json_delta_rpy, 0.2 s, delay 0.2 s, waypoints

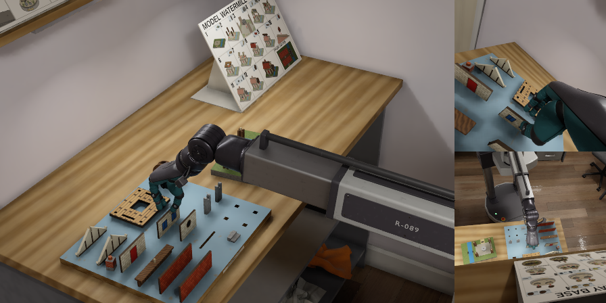R 794 -167 935, 0 0 -100, 96 -28 0, 18, tips 15 31 122, 24 64 123, 7 64 123, -9 32 78, -18 32 70. Base. Camera 336 1049 1954, 20 -80 -56, -97 -24 -2

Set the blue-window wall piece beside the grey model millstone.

{"arm": {"position": {"x": -0.7, "y": 0.2, "z": -5.4}, "rotation": {"roll": 0.3, "pitch": -0.1, "yaw": -0.2}, "thumb": {"thumb_x": 0.2, "thumb_y": 1.4, "thumb_z": 0.0}, "index": {"index_x": 0.0, "index_y": 0.1, "index_z": 0.0}, "middle": {"middle_x": 0.0, "middle_y": 0.1, "middle_z": 0.0}, "ring": {"ring_x": -0.2, "ring_y": -0.7, "ring_z": -1.2}, "little": {"little_x": 0.6, "little_y": -0.4, "little_z": -0.3}}, "base": {"forward": 0.3, "left": 0.2, "turn_left": 0.0}}
